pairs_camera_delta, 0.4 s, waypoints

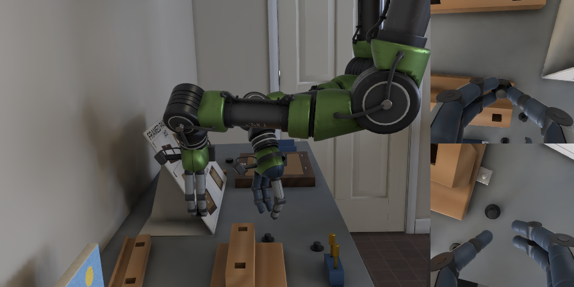R 129 156 1016, 6 96 26, -37 -22 90, 25, tips 0 -21 145, 12 21 146, -12 21 146. L -34 135 924, 6 97 24, 9 -25 97, 11, tips 0 14 144, 12 -13 147, -12 -14 147. Base. Camera 476, -6 -97 -24

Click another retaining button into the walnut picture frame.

R: position x=+2 y=+22 z=-11 rotation rx=-1.0 ry=-3.1 rz=-0.7 grip=+1 thumb thumb_x=+0 thumb_y=+0 thumb_z=+0 index index_x=+0 index_y=+0 index_z=+0 middle middle_x=+0 middle_y=+1 middle_z=+0 | L: position x=+0 y=+0 z=+0 grip=-11 thumb thumb_x=+0 thumb_y=-10 thumb_z=-4 index index_x=+0 index_y=+8 index_z=-3 middle middle_x=+0 middle_y=+10 middle_z=-4
